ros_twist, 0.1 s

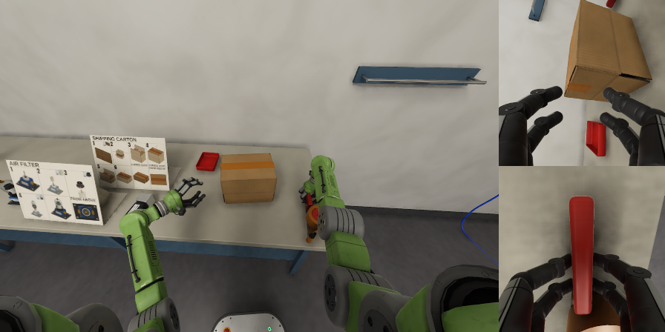R 612 -346 29, 0 0 -100, -10 -99 0, 15, tips 18 -15 145, 18 16 146, -18 15 146, -18 -15 146. L 587 193 189, 69 -71 -18, -26 -1 -97, 50, tips 18 33 147, 18 -32 146, -18 -33 146, -18 33 146. Base. Head -3 44. Camera 117 -5 774, 72 -4 -70, -5 -100 0

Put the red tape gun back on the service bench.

right_twist: {linear: {x: 0.000, y: 0.000, z: 0.000}, angular: {x: 0.00, y: 0.00, z: 0.00}}
right_gripper: {position: 0.000}
right_thumb: {thumb_x: 0.000, thumb_y: 0.000, thumb_z: 0.000}
right_index: {index_x: 0.000, index_y: -0.006, index_z: -0.016}
right_middle: {middle_x: 0.000, middle_y: -0.011, middle_z: -0.012}
right_ring: {ring_x: 0.000, ring_y: 0.000, ring_z: 0.000}
left_twist: {linear: {x: 0.000, y: 0.000, z: 0.000}, angular: {x: 0.00, y: 0.00, z: 0.00}}
left_gripper: {position: 0.050}
left_thumb: {thumb_x: 0.000, thumb_y: 0.000, thumb_z: 0.000}
left_index: {index_x: 0.000, index_y: 0.000, index_z: 0.000}
left_middle: {middle_x: 0.000, middle_y: 0.000, middle_z: 0.000}
left_ring: {ring_x: 0.000, ring_y: 0.000, ring_z: 0.000}
cmd_vel: {linear: {x: 0.000, y: 0.000}, angular: {z: 0.00}}
head: {pan: 0.00, tilt: 0.00}
